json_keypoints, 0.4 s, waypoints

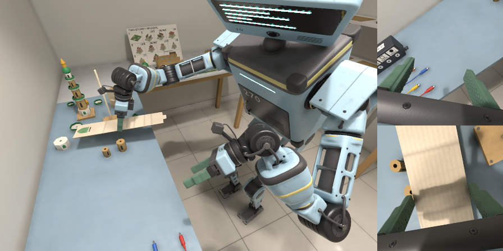R 640 -297 106, 27 -5 -96, -36 -93 -5, 89. L 544 152 188, 77 -31 -56, -61 -60 -51, 82. Base. Camera 705 402 626, -39 -65 -65, -86 51 0
{"right": {"points": [606.8, -291.0, 220.8, 659.0, -246.5, 108.2, 620.2, -348.3, 102.8]}, "left": {"points": [451.7, 188.8, 255.2, 512.7, 121.0, 162.0, 575.3, 182.5, 214.2]}, "base": [0.0, 0.0, 0.000]}

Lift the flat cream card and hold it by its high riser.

{"right": {"points": [609.4, -255.7, 236.9, 666.8, -221.9, 123.9, 602.7, -306.2, 116.0]}, "left": {"points": [450.7, 153.2, 246.9, 527.0, 109.7, 150.5, 579.4, 154.4, 225.9]}, "base": [0.1, -0.1, 0.000]}
